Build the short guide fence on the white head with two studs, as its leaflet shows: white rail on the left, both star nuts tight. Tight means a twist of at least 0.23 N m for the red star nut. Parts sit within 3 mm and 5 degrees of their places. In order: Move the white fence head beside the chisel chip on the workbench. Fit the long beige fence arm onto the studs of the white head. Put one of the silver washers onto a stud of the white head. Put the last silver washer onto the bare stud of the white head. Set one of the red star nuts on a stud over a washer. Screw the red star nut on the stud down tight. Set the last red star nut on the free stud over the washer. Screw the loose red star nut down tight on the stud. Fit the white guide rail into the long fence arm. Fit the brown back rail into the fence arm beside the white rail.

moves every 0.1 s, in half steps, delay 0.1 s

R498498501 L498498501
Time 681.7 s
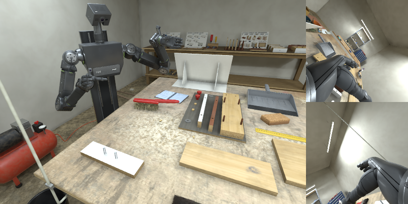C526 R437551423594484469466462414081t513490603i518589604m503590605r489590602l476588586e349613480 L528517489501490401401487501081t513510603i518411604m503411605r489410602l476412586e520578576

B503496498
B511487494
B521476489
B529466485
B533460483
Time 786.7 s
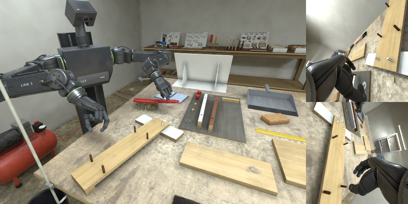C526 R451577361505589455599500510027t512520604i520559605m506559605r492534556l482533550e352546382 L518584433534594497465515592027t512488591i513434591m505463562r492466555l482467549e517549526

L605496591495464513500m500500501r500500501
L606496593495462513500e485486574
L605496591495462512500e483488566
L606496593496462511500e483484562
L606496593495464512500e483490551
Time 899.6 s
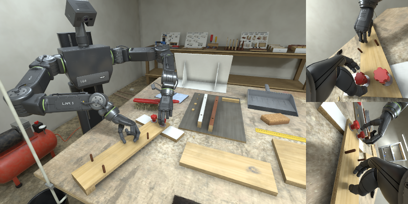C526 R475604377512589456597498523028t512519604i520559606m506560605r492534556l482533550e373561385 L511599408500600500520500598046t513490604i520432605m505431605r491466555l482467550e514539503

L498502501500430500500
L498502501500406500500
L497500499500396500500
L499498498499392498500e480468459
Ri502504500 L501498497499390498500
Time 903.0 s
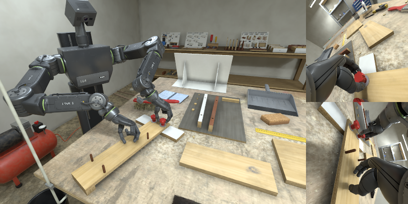C526 R475604377512589456597498523028t512519604i520560605m506560605r492534556l482533550e373561385 L511600409500600500401500516025t513481604i520444605m505443606r491466555l482467550e502526481

Lt502474491i498512496m500512495r500500498l501500498
Lt503471489i498514495m500514494
Li498515495m499515494r500500498l501500498
Lr500500498l500500498
Li498515495r500500498
Ri503504500 Lr500500498l500500498
hold
Lr500500498l500499498
L501500502500522500500
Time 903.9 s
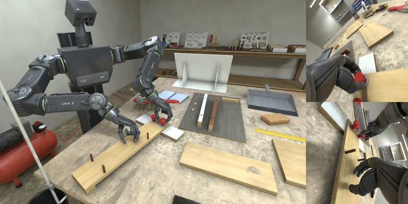C526 R475604377512589456597498523028t512519604i520560605m506560605r492534556l482533550e373561385 L511600409500600500401500516022t512479604i520445605m504444605r491466550l482467545e502526481

L500500500500562500500r500499498l500499498e523490542
Ri502503501 L498500501500600500500e543504575
L498500501500620500500
L499500503500628500500
L499500503498630501500r500499499l500499499
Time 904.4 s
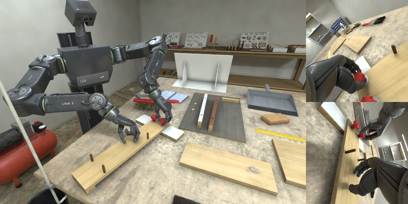C526 R475604377512589456597498523028t512519604i520560605m506560605r492534556l482533550e373561385 L511600408500600501425500567022t513479604i520444605m504445605r492465548l482466543e507526491

L499500503498626501500
L498500501496618502500
L500498500496608500500e518562527
L502498499496592502500
L503498501496580502500t499473490
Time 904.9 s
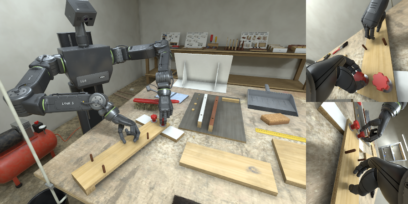C526 R475604377512589456597498523028t512519604i520560605m506560605r492534556l482533550e373561385 L510600409501600501503499600020t515478604i521445605m504445605r492464547l481465542e513532502

L500498500496570502500
L500498500498566501500
L500498500498564501500
L500498500498558501500
L500498500499540503500t497473489i497515495
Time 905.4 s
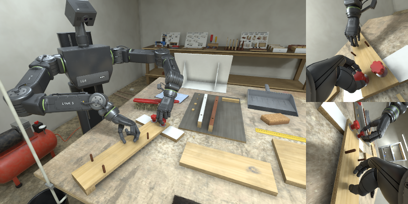C526 R475604377512589456597498523028t512519604i520560605m506560605r492534556l482533550e373561385 L511600409500600500552500586020t516478604i521445605m504445605r492464547l481465542e513544500

hold
L500498500500508500500
hold
Ri502503501
Lt497474490
hold
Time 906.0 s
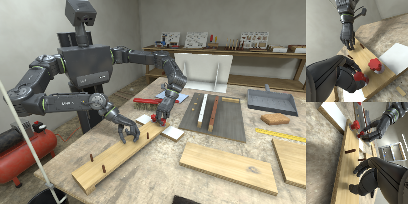C526 R475604377512589456597498523028t512519604i520560605m506560605r492534556l482533550e373561385 L510600409500600500563500578020t515478604i520444605m504445605r492464547l481465542e512547497

hold
hold
L500500500500518500500
L500500500500536500500t496474489
L500498500500550500500
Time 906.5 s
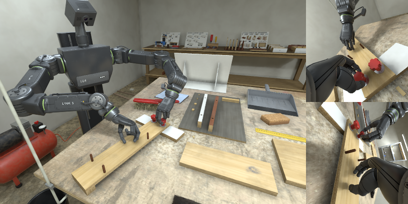C526 R475604377512589456597498523028t512519604i520560605m506560605r492534556l482533550e373561385 L510600409500600500565500576021t514478604i520445605m504445605r492464547l481465542e512547497

L500498500500552500500
L502498499500538500500
L501498497500522500500
hold
hold
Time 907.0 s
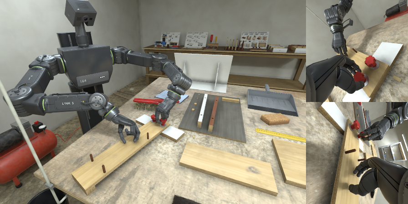C526 R475604377512589456597498523028t512519604i520560605m506560605r492534556l482533550e373561385 L510600409500600500584500554021t512478604i520445605m504444605r492464547l481465542e508549489

hold
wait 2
Lt498474490m501516493
hold
hold
Ri502503500 Lt499486496i498508498m500508497
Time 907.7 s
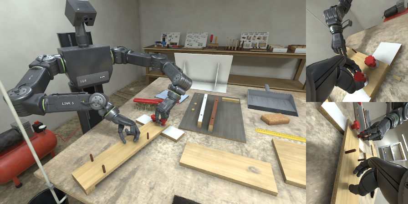C526 R475604377512589456597498523028t512519604i520560605m506560605r492534556l482533550e373561385 L510600409500600500585500553021t512478604i521445605m504444605r492464547l481465542e508549488

Lt500499500i499500500m499500500
Lt500501500i500499500m499499500
Ri502502501 Lt500501500i500499500m500499500
Lt499502500i500499500m500498500
Lt499502500i500498500m500498500
L498500501t500508500i499492500m500492500r500500501l500501503
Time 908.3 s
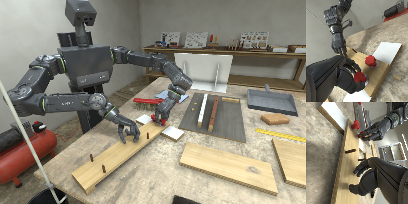C526 R475604377512589456597498523028t512519604i520560605m506560605r492534556l482533550e373561385 L511600409500600500585500553026t513481604i521442606m504442606r492464547l481465542e508549488

Li499490499m501492500r500502505
Li499494499r500501504l501502505
Lt500502500l500501502
Lr500500502l501501503
hold
